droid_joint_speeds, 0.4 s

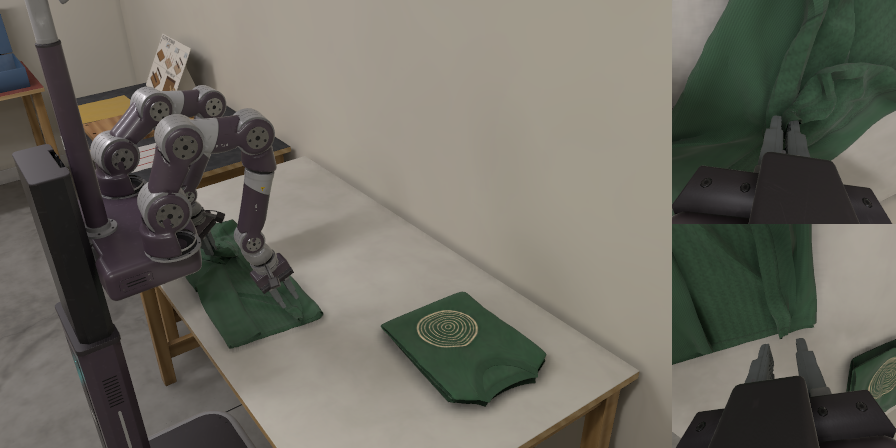R joints 8 23 61 112 0 -36 -94, 320 -223 94, 34 -5 -94, 94 -5 35, 30. L joints 4 52 37 124 1 -47 115, 278 207 47, 23 3 -97, 85 49 21, 9. Torso joints 822. Base. Camera -291 -1532 1137, 44 74 -50, 84 -54 -6

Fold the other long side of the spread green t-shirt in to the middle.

[0.00, 0.00, 0.00, 0.00, 0.00, 0.00, 0.00, 0.68, 0.00, 0.00, 0.00, 0.00, 0.00, 0.00, 0.00, 0.83, 0.000, 0.000, 0.000, 0.000]
